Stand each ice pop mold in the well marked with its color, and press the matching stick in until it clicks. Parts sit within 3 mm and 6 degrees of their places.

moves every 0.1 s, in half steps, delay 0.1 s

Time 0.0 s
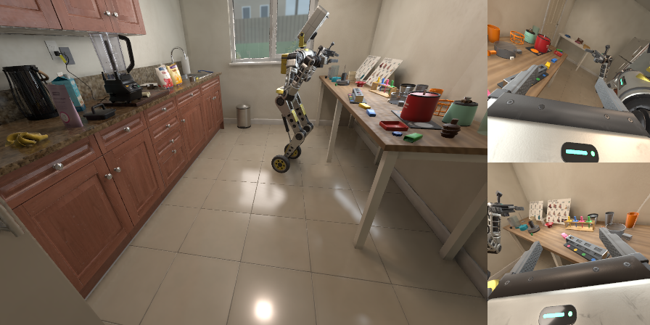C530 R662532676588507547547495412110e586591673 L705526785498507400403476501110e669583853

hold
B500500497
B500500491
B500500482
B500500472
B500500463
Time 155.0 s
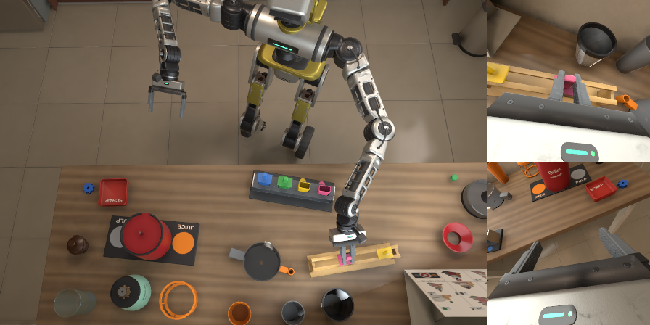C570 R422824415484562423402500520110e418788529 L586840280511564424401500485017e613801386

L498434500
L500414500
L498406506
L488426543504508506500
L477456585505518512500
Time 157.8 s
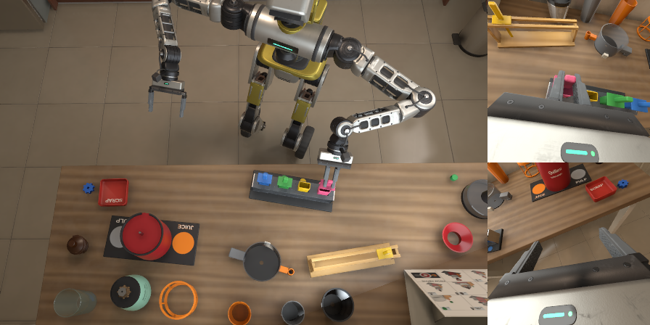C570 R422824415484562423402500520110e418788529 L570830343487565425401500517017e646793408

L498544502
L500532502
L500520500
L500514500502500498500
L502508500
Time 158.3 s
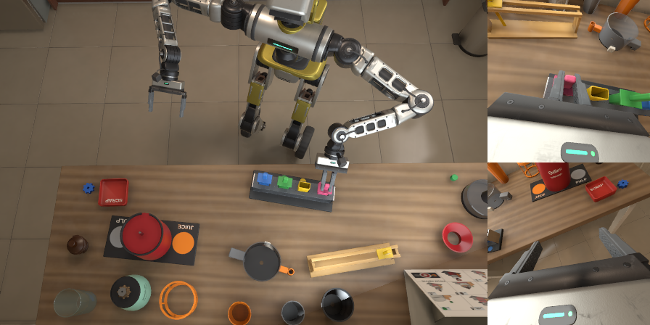C570 R422824415484561423402500520110e418788529 L570838344487564424401500517017e645795408

L502504500
hold
hold
L500500500500500500500
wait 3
L500500500500500500527
hold
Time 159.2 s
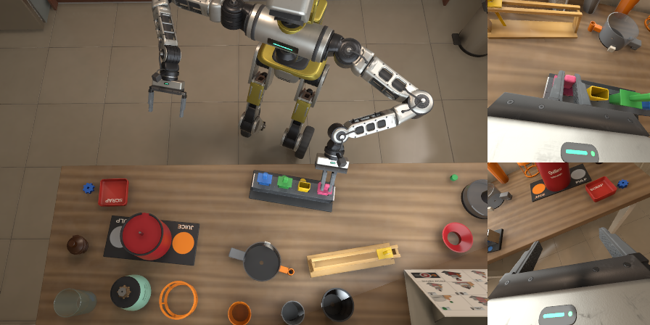C570 R422824415484562423402500520110e418788529 L570838343487564425401500517017e645795408

hold
hold
hold
L502494508
L505484520502500498500
L514460529502496498500
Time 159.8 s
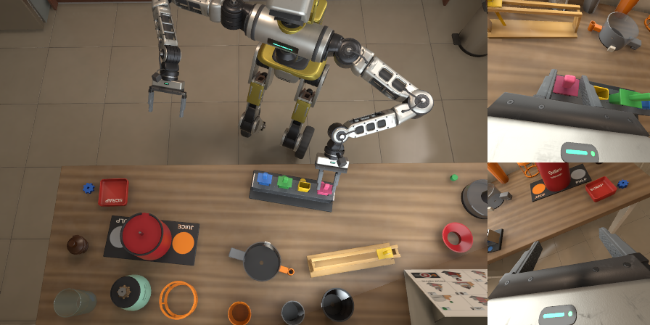C570 R422824415484562423402500520110e418788529 L571837346487565425401500517044e646794408

L524436533500490498500
L544432498500482498500
L565438449502474496500
L577458418502472496500
L579482408500474496500
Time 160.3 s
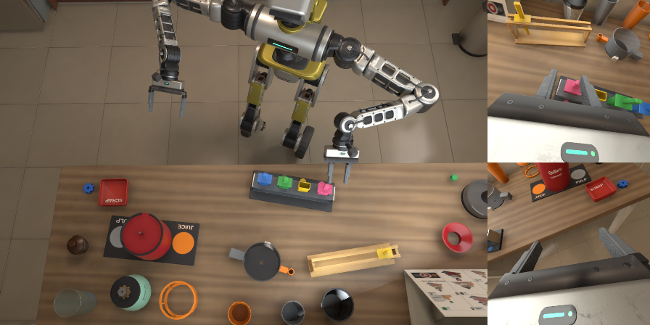C570 R422824415484562423402500520110e418788529 L582822342500566425400502501044e648790411

L579504404498478498500
L577522404496482498500
L577538408494486498500
L575546410492492500500
L571546412492498502500
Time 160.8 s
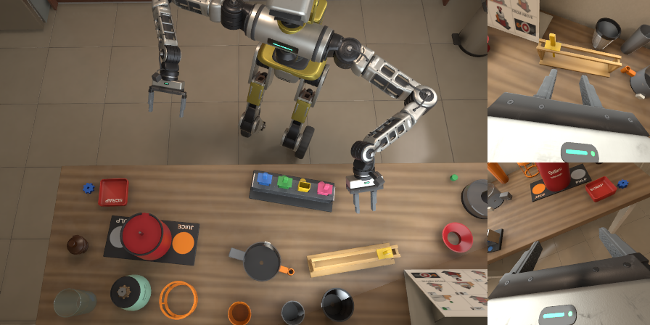C570 R422824415484562423402500520110e418788529 L604826316515564425401504484044e646792409

L567542415490502503500
L552530435490504503500
L534516458494504502500
L517506477496502502500
L504504492
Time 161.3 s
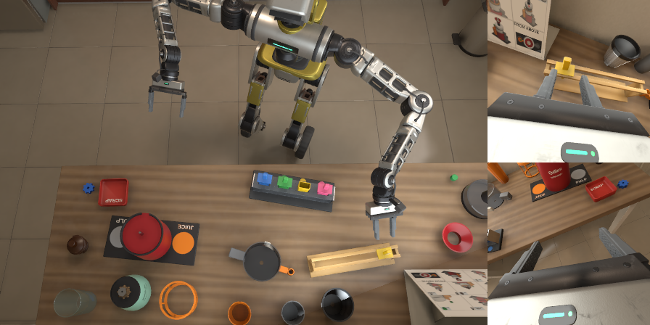C570 R422824415484562423402500520110e418788529 L619834299512559421401500485044e644795406

hold
L500502500
hold
L500500500
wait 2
L502504492
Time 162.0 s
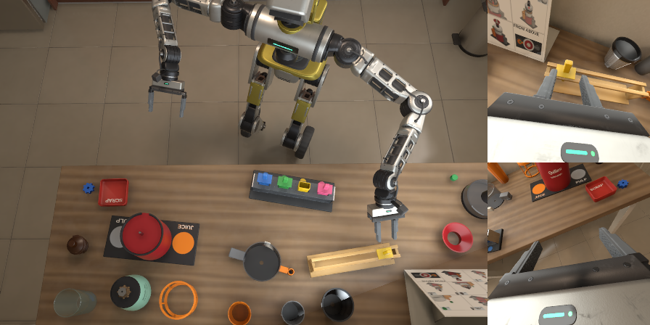C570 R422824415484562423402500520110e418788529 L619834298512559420401500485044e644795406

L503512480
L506522466e479506479
L508530456
L508530454
L506528462
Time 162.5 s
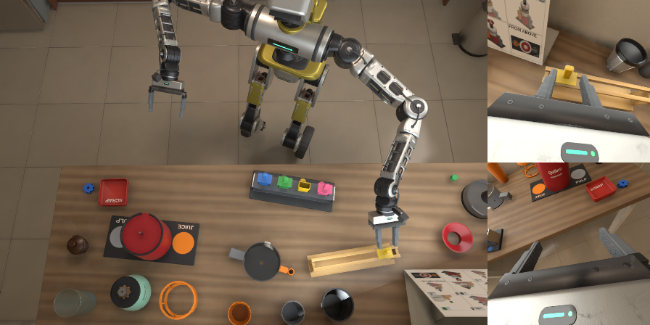C570 R422824415484562423402500520110e418788529 L620841289512559420401500485044e638798400

L503518474
L503510486
L502504494
hold
hold
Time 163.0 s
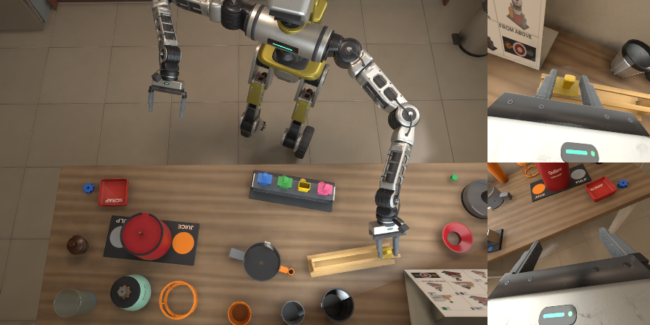C570 R422824415484562423402500520110e418788529 L621843285512559420401500485044e634799397

L500500502500500500464
L500500500
L500500500
hold
hold
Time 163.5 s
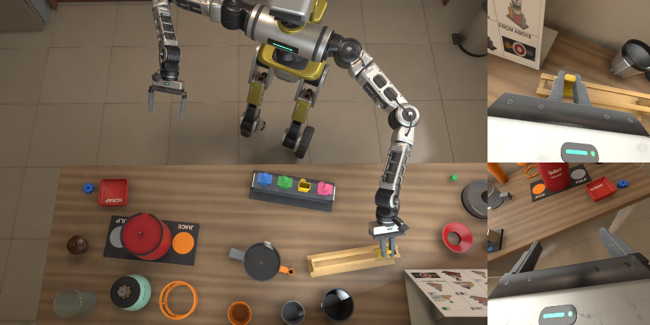C570 R422824415484562423402500520110e418788529 L621843285512559420401500485017e634799397

hold
L500490500
L500478500
L500456500
L500438500
L500418500
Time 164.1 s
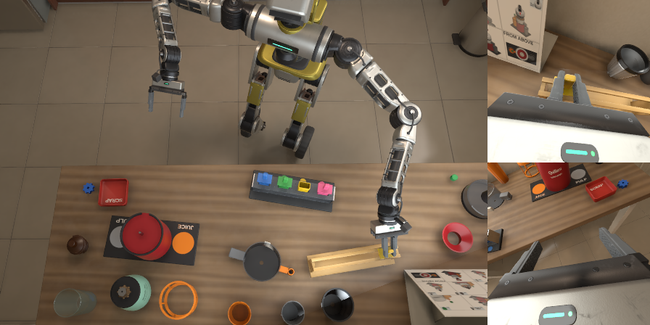C570 R422824415484562423402500520110e418788529 L621834285512559420401500485017e635797398

L494408504500500498500
L466428528498506496500
L437458557496512492500
L420480572497514490500
L410492577496516492500
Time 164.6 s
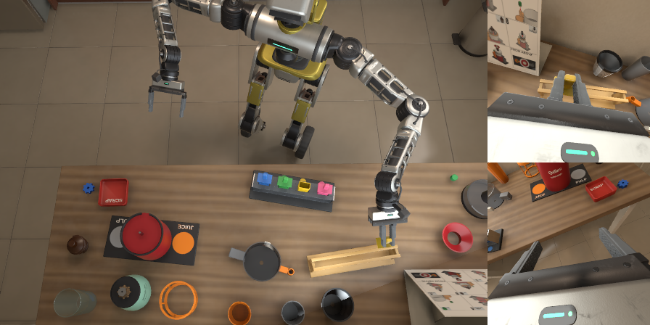C570 R422824415484562423402500520110e418788529 L609818296509556418400505492017e641792402

L404498581496518494500
L403500583496518494500
L403500583498516494500
L404500581500514496500e491496489
L402500581500514500500
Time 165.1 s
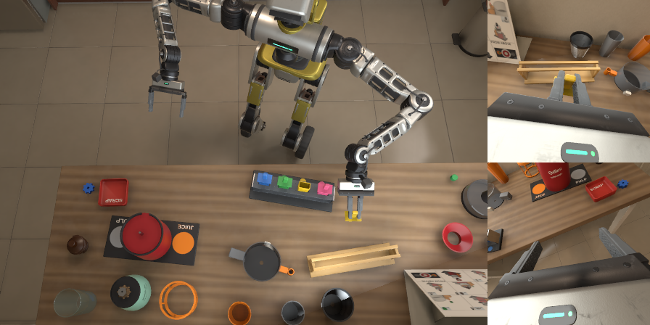C570 R422824415484562423402500520110e418788529 L583817318500554416401511507017e643792404

L402498581502514502500
L403496583506512506500
L407494583506508508500
L422500576508506508500
L440506565508504508500
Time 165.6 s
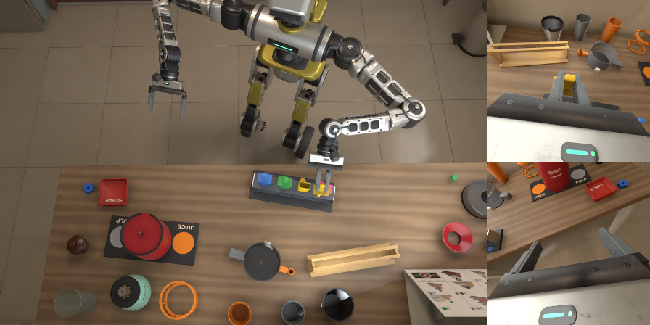C570 R422825415484562423402500520110e418788529 L558816340489556418402505517017e635794397

L461508546506502508500
L477508527506500506500
L487504511
L496502504
hold
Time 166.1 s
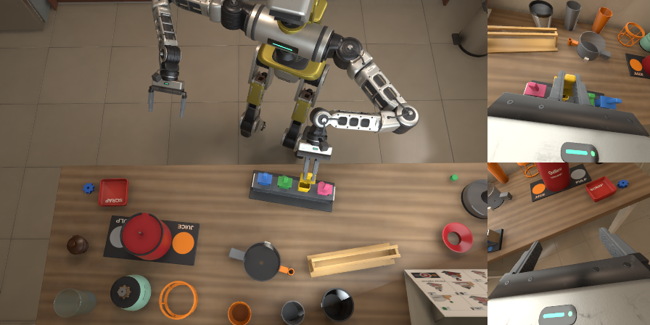C570 R422824415484562423402500520110e418788529 L552817347486559420402500518017e631795394

hold
L500500500
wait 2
L500512498
L500528498
L502550498
L502566500
